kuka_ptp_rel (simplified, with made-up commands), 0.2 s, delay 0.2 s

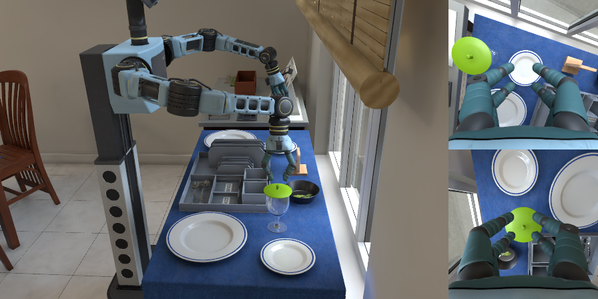R joints 89 43 -103 75 -99 84 33, 560 -328 976, 0 -24 -97, -100 0 0, 28, tips 19 -22 131, 19 22 131, -19 22 131, -19 -22 131. L joints 95 59 -107 80 -91 60 -53, 595 377 1002, 32 -3 -95, 25 -96 11, 27, tips 19 22 131, 19 -22 131, -19 -22 131, -19 22 131. Torso joints 782. Base. Camera 523 -1453 1591, -11 90 -42, 99 10 -4

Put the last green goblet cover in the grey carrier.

R: PTP_REL {A1 -0.01, A2 -0.01, A3 -0.02, A4 -0.05, A5 0.02, A6 -0.03, A7 -0.04}
R: GRIP(27.8)
L: PTP_REL {A1 -2.98, A2 -0.11, A3 1.96, A4 -6.65, A5 3.98, A6 -2.42, A7 -12.14}
L: GRIP(27.7)
